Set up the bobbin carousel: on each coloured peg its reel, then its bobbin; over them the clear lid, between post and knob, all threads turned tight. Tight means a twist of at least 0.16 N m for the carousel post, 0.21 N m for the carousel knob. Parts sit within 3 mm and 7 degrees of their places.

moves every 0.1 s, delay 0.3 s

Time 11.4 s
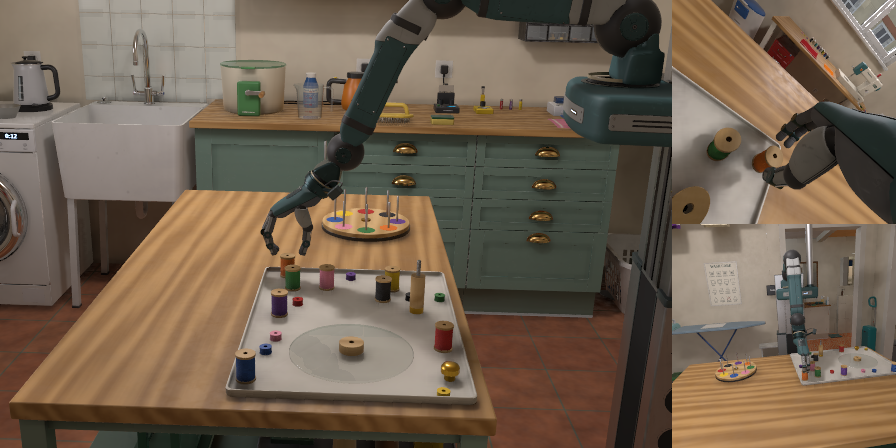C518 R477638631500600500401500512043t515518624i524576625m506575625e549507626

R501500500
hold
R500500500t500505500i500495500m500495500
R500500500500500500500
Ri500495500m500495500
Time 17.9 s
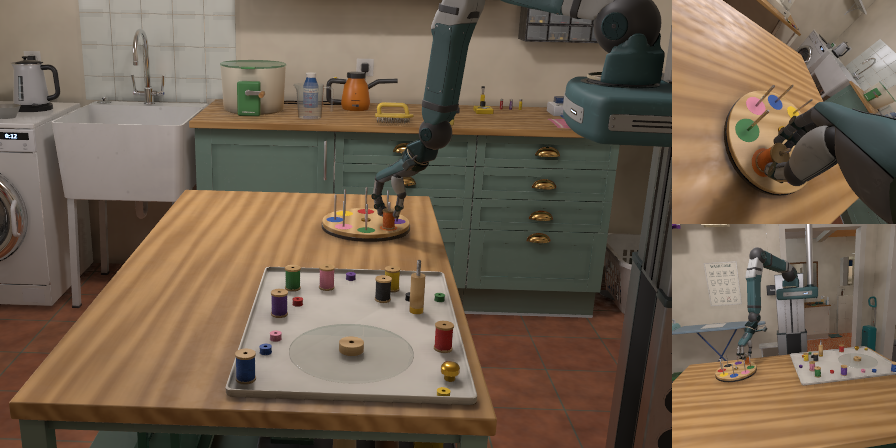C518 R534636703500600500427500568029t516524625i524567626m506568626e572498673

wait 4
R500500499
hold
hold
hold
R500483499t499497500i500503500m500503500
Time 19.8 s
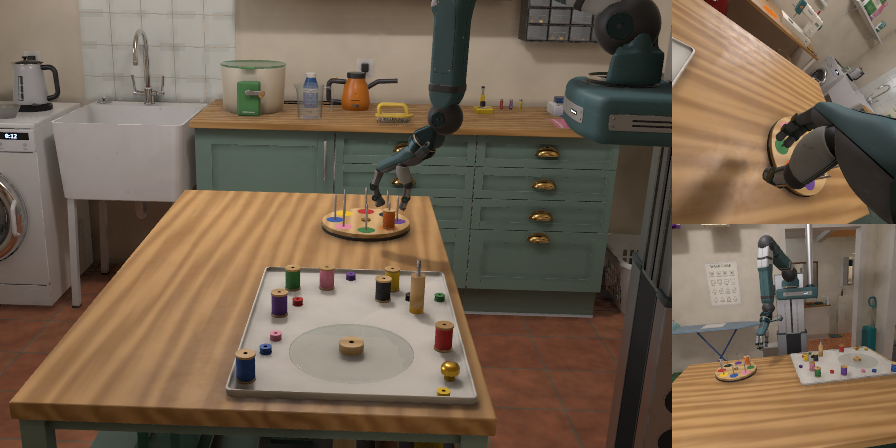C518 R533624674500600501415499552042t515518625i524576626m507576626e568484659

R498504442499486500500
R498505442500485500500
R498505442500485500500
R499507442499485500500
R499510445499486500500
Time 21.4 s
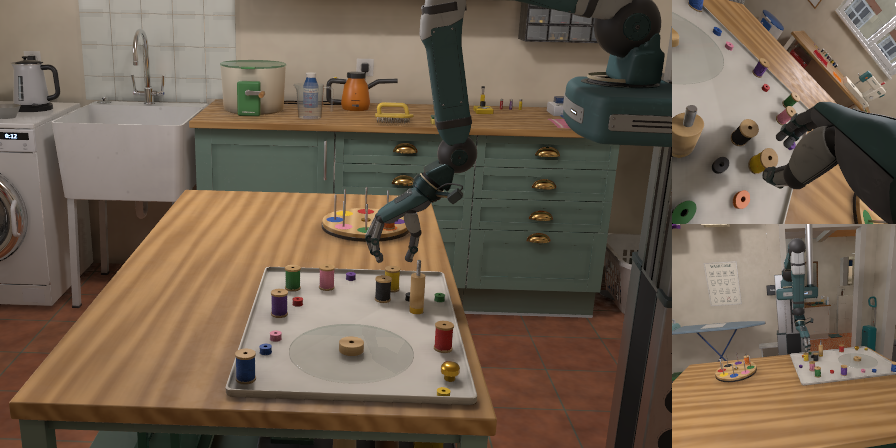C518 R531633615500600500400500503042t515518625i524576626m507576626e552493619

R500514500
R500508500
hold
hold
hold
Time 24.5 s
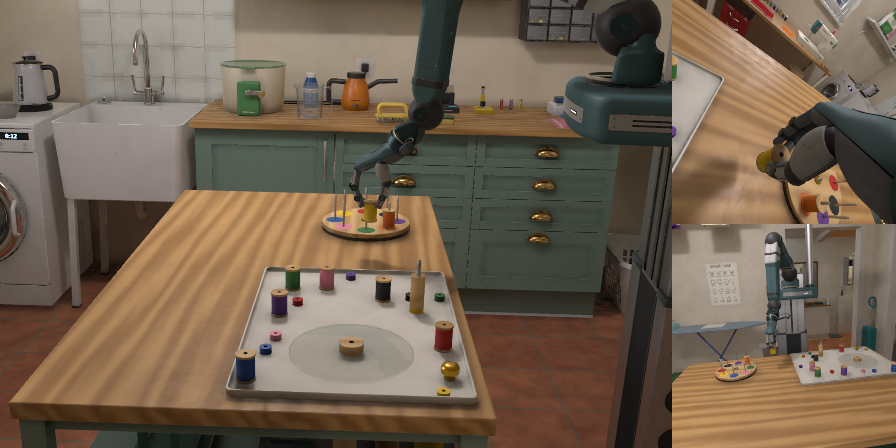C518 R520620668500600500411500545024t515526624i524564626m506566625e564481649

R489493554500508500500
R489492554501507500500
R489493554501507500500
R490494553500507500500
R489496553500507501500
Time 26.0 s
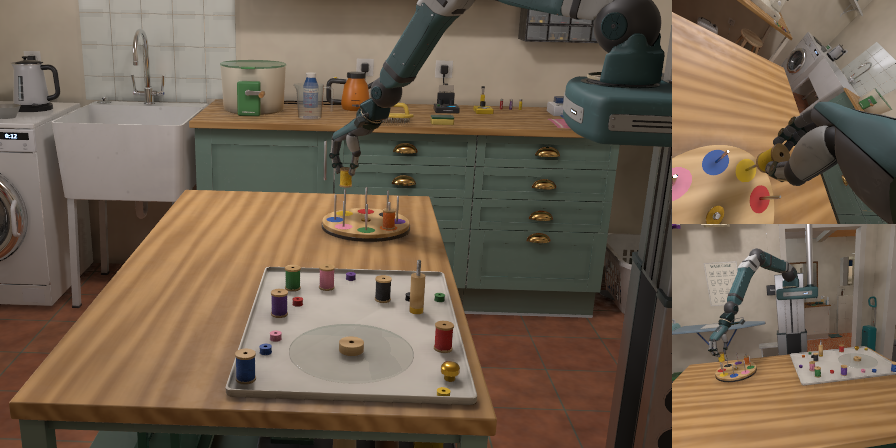C518 R507618731500600500427500569024t515526624i524564626m506566625e573499674

R499509500
R500516500
R500523500
R500527500
R500527500
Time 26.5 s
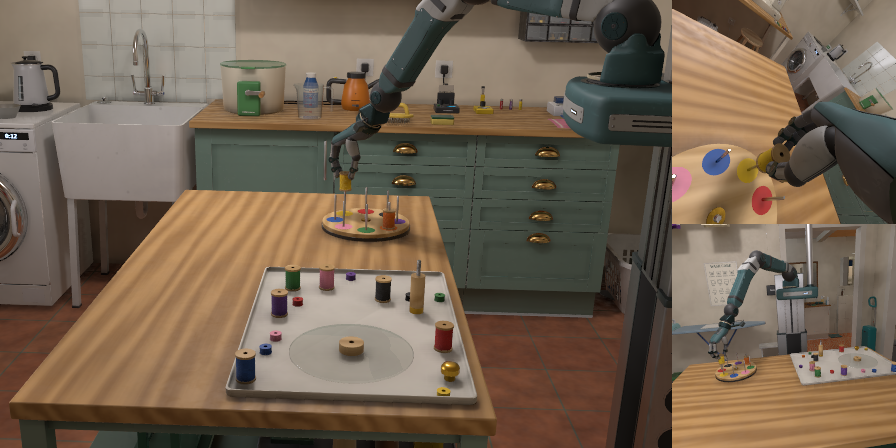C518 R507621731500600500427500569024t515526624i524564625m506566625e572502674

R500524499
R500518499
R500510500
hold
hold
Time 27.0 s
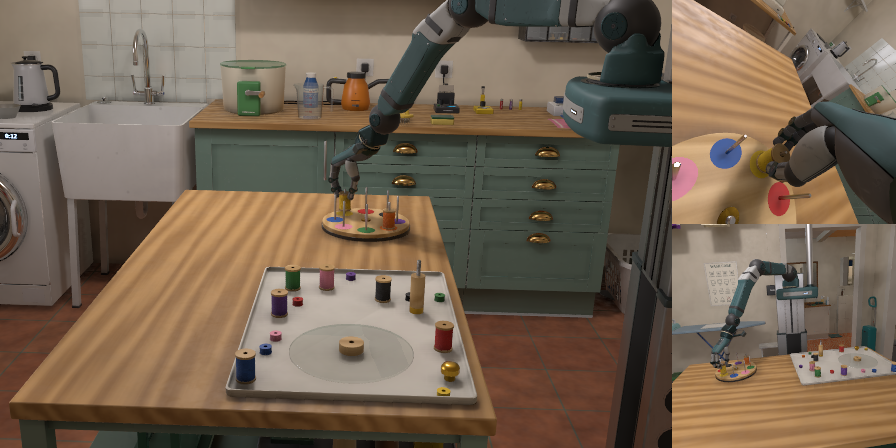C518 R507635731500600500427500569024t515526624i524564625m506566625e571514675

hold
Rt500508499i499496499m500496499
Rt500503500i500499500m500499500
Rt500499500i500501500m500501500
Rt500497500i500503500m500503500
Rt500495500i500505500m500505500
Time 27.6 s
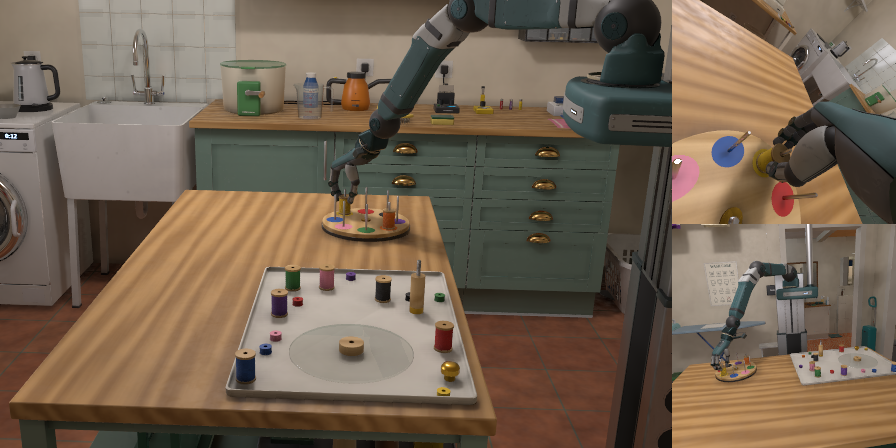C518 R507636731500600500427500569024t515526624i524564625m506566625e571516675

hold
Rt500499500i500506500m500504500
hold
hold
hold
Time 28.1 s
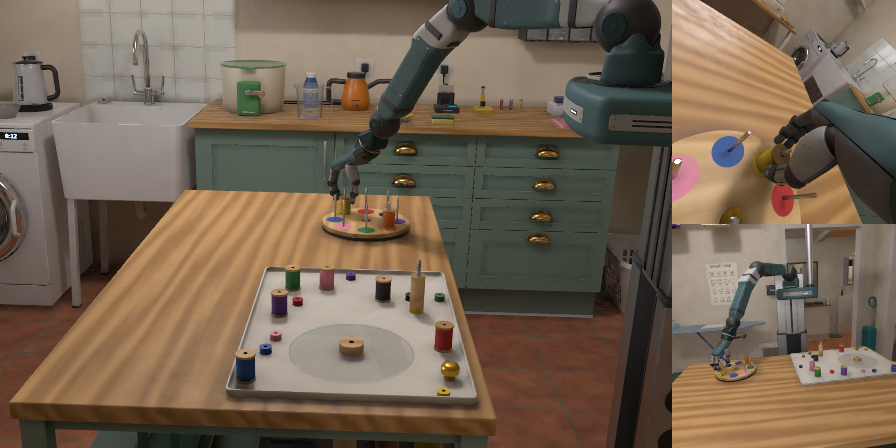C518 R507636731500600500427500569034t515521624i524569626m506571626e571516675

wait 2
R500484499t500496500i500503500m500503500
R499469495
R496468479500497500500
R493478461500494500500
R490488451500493500500
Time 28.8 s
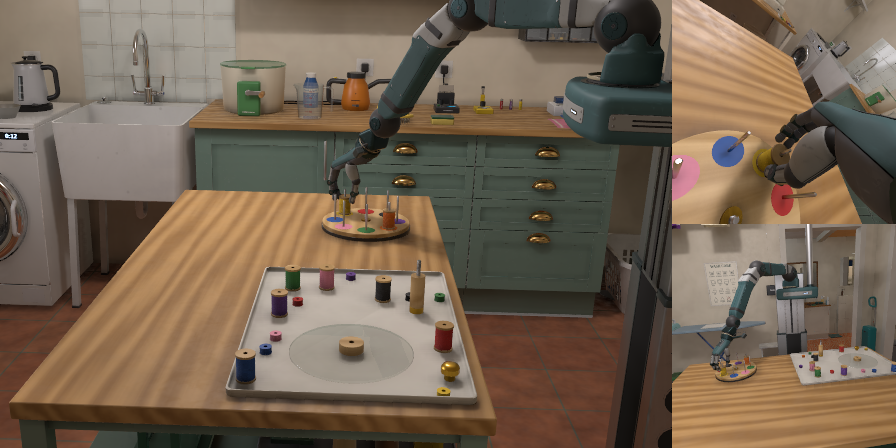C518 R507634731500600500427500569037t515521624i524573626m506573626e571514675

R489494447499492499500
R489499446499491499500
R488501446500491500500
R488501446500491500500
R488502446500491500500
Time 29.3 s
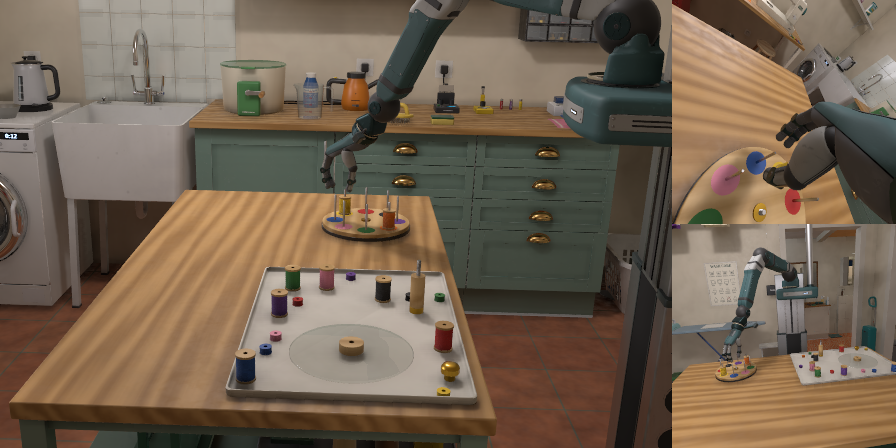C518 R503623712500600500421500561042t515518624i524575626m506576626e567498667

R488503445500490500500
R488503445500490500500
R488503446499490500500
R489503446499490499500
R489502445499490500500
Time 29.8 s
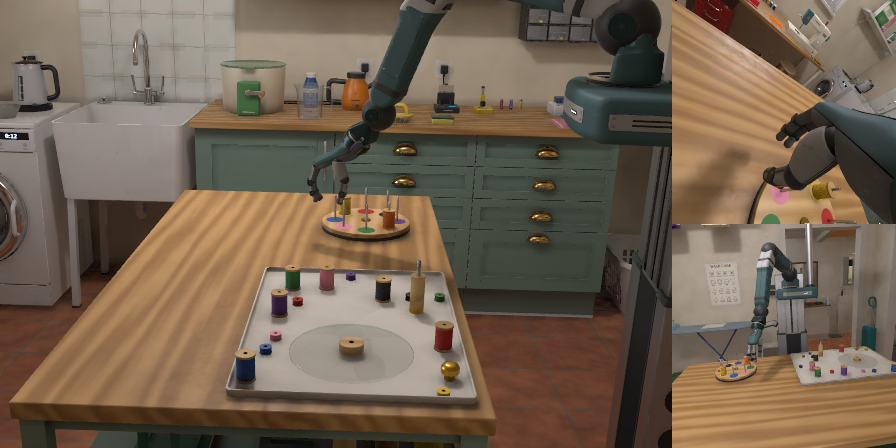C518 R496624684500600501411499546042t515518624i524575626m506576626e561494654

R489503445500490500500
R489503445500490500500
R489503445500490500500
R489504445500490500500
R489505445500490500500
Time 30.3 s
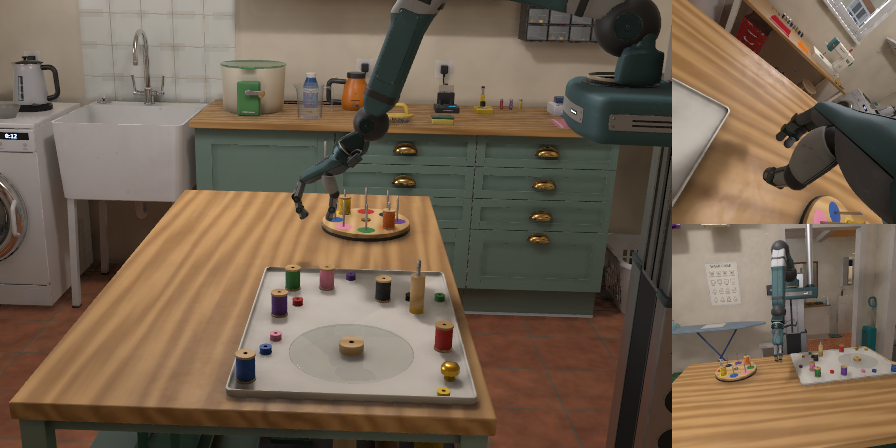C518 R490626656500600500404500529042t515518624i524575626m506576626e555494640

R489506445500490500500
R489509448500490500500
R492513458500492500500
R494514470500495500500
R497509484
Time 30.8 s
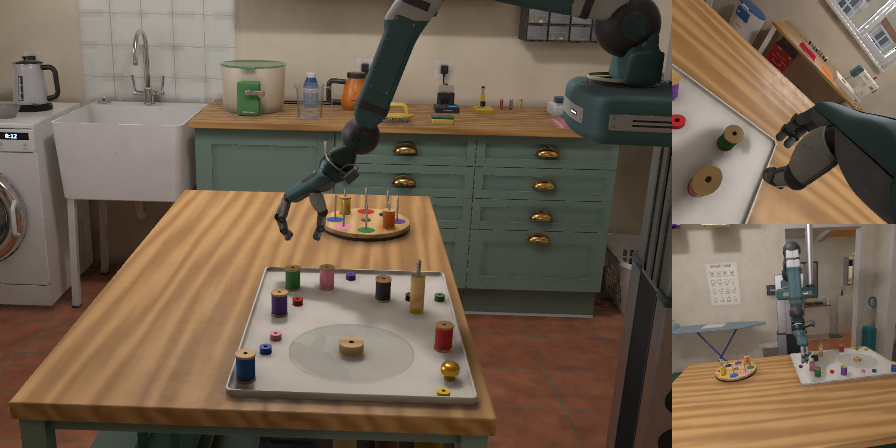C518 R484628627500600500400500510042t515518624i524575626m506576626e551496625

R499503494
R500500498500500501500
hold
hold
R500508500
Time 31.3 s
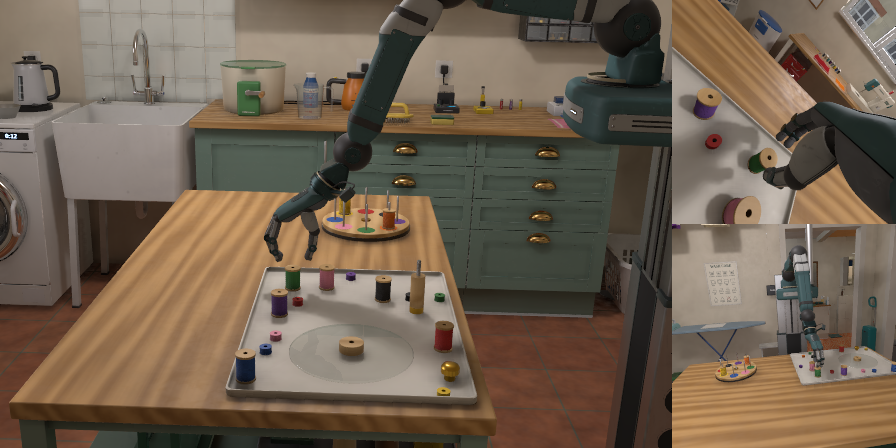C518 R481633614500600500400500501042t515518624i524575626m506576626e549502617

R500516500
R500518500
R500515500
R501509500
hold
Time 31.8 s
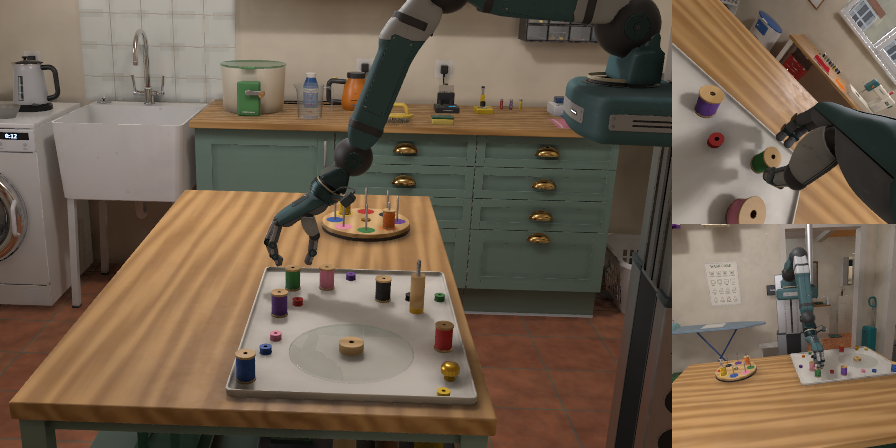C518 R481637614500600500400500501042t515518624i524575626m506576626e549505617

hold
hold
Rt501506501i500494500m500494500
Rt501506501
Rt500506500i500494500m500494500
Rt500506500i500494500m500494500
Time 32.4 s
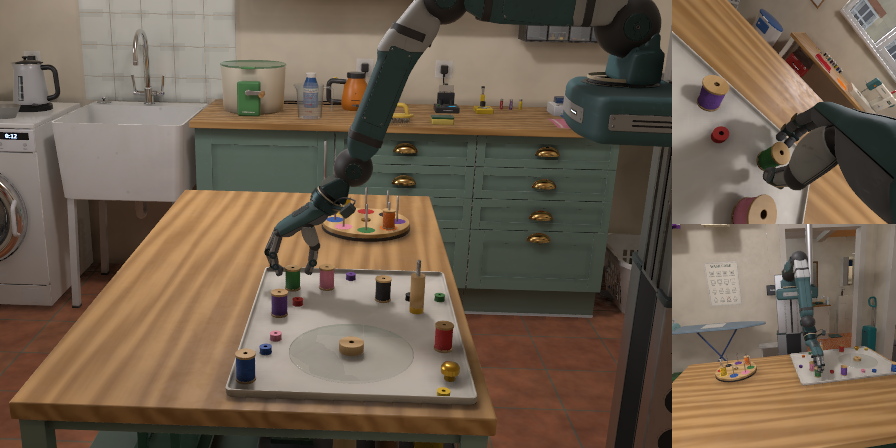C518 R481641614500600500400500501042t515518624i524575626m506576626e548509617

Rt500506500i500494500m500494500
Rt500505500i500494500m500494500
Rt500503499i500498499m500498499
Rt500508498i499497499m500498498
Rt501512496i499496498m500496497
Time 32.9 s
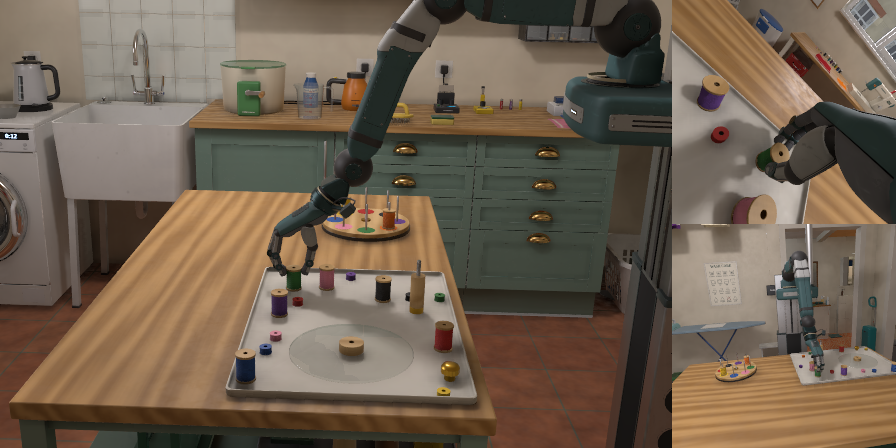C518 R481641614500600500400500501027t515525625i524567626m506567626e548509617

Rt501512497i499495499
R500491501t501512497i499493498m500494498
R500476501
R504467509500502500500
R511468524500505500500
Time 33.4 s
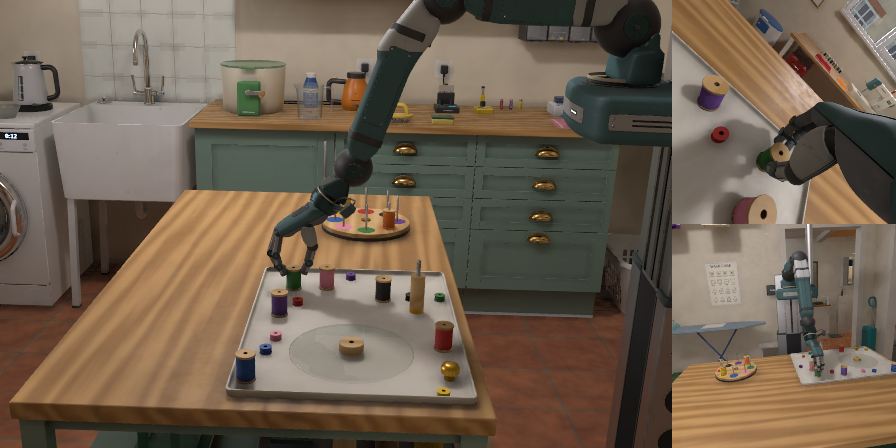C518 R481641614500600500400500501025t515527624i524567626m506566625e548509617

R517474537500507499500
R519481544500508499500
R520487547500509500500
R521490548500510500500
R522491549500510499500
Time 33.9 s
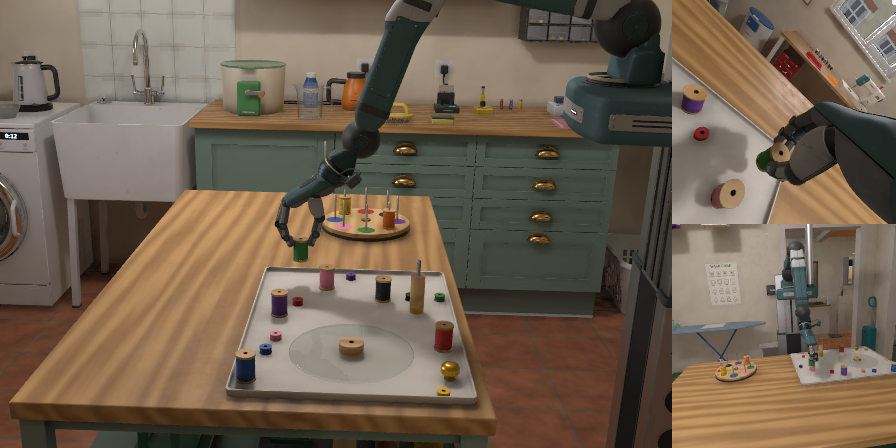C518 R485627623499600500400499507024t515527624i524566625m506566625e552494622

R521491550500510499500
R521492550500511500500
R522492549500511500500
R522493549500511500500
R522492550501511500500
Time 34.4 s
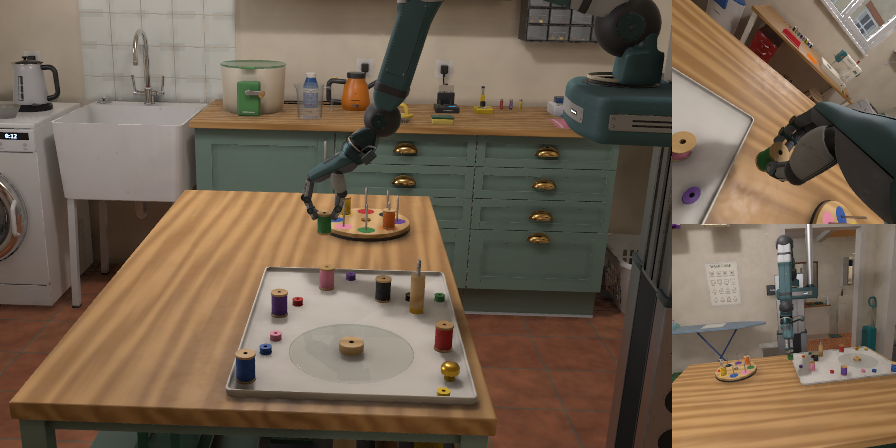C518 R497621648500600500403500525024t515527624i524566625m506565625e557486636

R522492550501510499500
R522492550500511499500
R522495549500511500500
R523497549500511500500
R520502544500509500500
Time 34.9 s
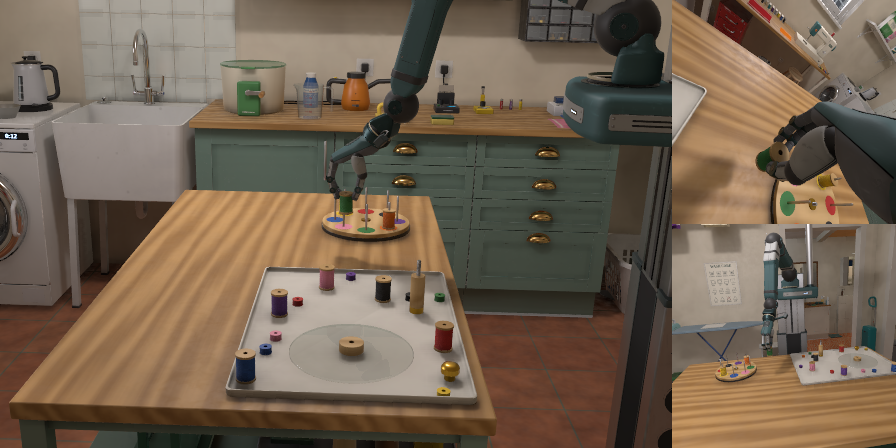C518 R508617673500600500410500544024t515527624i524566625m506565625e564482650

R515508534501507500500
R510509521501504500500t502511497m500496499
R505505510
hold
hold
